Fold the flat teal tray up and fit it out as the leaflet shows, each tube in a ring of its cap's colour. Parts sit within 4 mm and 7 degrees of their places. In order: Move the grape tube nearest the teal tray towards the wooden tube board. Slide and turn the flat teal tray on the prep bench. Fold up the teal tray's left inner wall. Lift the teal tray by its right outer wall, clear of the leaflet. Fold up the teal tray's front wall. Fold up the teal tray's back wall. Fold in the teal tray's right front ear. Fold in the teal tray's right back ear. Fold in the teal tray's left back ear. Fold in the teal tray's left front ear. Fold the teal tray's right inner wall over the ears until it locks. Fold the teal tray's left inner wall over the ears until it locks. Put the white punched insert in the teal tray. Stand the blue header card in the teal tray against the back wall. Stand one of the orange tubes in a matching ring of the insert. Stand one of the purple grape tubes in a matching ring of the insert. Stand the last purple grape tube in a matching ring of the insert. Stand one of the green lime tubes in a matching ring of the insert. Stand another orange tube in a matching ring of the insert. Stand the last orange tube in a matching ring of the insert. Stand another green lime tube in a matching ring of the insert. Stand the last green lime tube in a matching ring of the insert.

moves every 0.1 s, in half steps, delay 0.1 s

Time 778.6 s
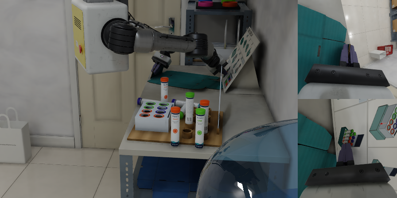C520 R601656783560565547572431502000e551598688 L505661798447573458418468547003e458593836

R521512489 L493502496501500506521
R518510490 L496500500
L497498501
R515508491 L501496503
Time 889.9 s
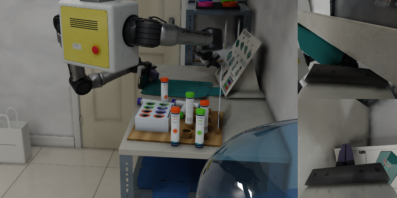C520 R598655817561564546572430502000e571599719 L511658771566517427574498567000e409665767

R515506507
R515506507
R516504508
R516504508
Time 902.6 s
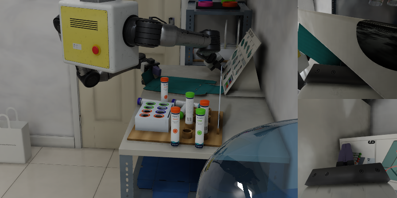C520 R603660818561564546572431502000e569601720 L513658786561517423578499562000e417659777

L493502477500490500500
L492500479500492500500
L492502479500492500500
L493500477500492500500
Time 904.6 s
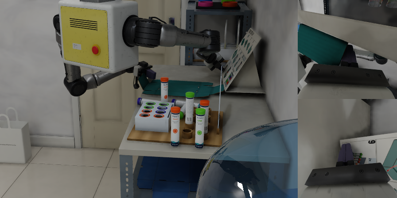C520 R603660818561564546572431501000e570601720 L507658773573517434567498574000e403666765

hold
hold
L504504490
hold
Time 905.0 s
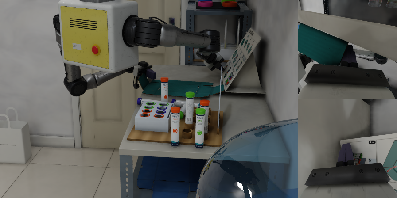C520 R603660818561565546572431502000e570601720 L507658773573517434567498574000e403666765

hold
hold
hold
hold
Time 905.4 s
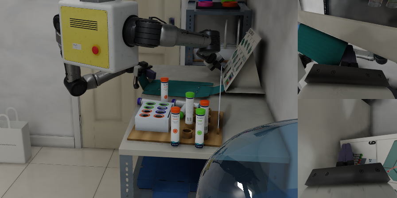C520 R602660818561565546572431502000e570601720 L507658773573517434567498574000e403666765

hold
R525512494 L503502488498498499500
L503502483498496499500
R524514491 L504502479
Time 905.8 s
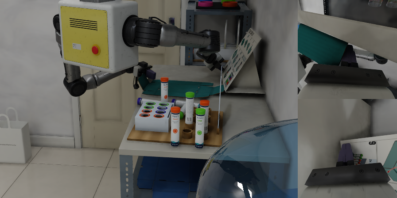C520 R602660818561565546572431502000e570601720 L507658772574517435566498575000e402667764

L502502478499496502500
R526514492 L502504478499494502500
R526514492 L502504478
L502504473497496501500
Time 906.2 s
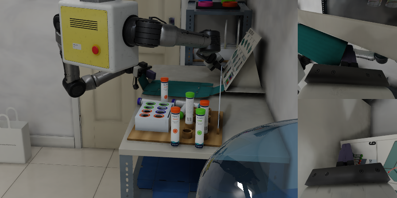C520 R602660818561565546572431502000e570601719 L507658770576517437564498576000e401667762

L503504476497494501500
L502504478
hold
R503500495500500500500 L505500496500500500500
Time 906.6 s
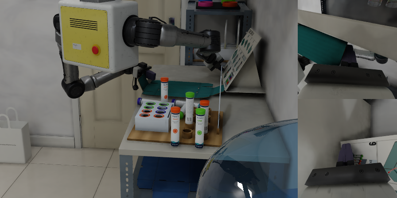C520 R602660817561565546572431501000e570601719 L507657768577517438563498578000e401668761

R504500498
hold
hold
hold
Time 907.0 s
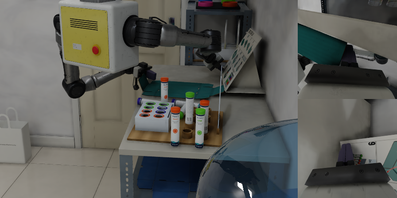C520 R601660816561565545572431501000e570601719 L507657769576517437564498577000e401668761

L500502496
L500502496
hold
hold
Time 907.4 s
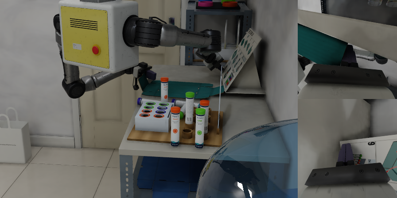C520 R602660817561565545572431501000e570601719 L507657769576517438564498577000e401668761

hold
hold
hold
hold
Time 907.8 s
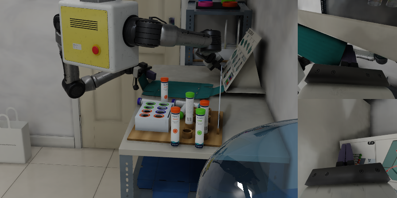C520 R602660817561565545572431501000e570601719 L507657769576517438564498577000e401668761

hold
L506502506500502500500
L511502516500506500500
L514500523499508502500
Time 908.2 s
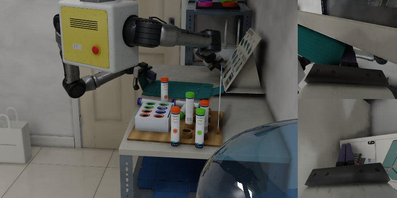C520 R602660817561565546572431501000e570601719 L508658770575517436565497576000e403667763

L516500524499508502500
L515500526500508500500
R502502501 L515498526500508500500
R492496497 L516500524500508500500
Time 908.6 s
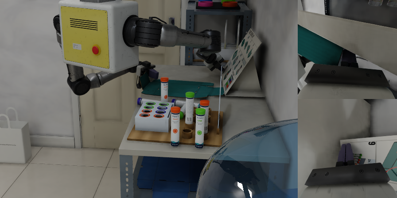C520 R602660817561565546572431501000e570601719 L511658776571517431570498571000e408665769

R484492488 L517500522500508500500
R484492462 L515500521500508500500
R490496437 L513500520500506500500
R493498420500498500500 L508502510500504500500
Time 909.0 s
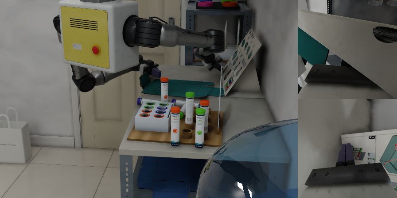C520 R599659809561565546572431501000e576599712 L514657781566517427574498567000e414662773

R494500414e548484422 L503500502
R494500411e543486423
R493500413e536490426
R495500421501500498500e530492429
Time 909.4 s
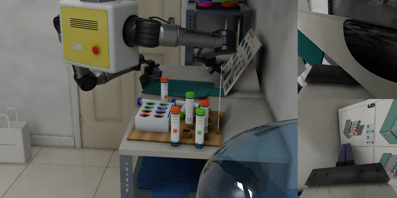C520 R598659790561565547572431502000e585597695 L515657781566517427575498566000e415662774

R497500432
R504504455
R511508479
R516508493
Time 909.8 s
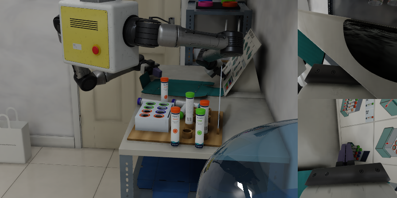C520 R598659780561564547572430502000e589597686 L515657781566517427575498567000e415662774

R517508499 L501500503
R516508505 L500500507
R518508513 L503500514
R517508522 L506498520
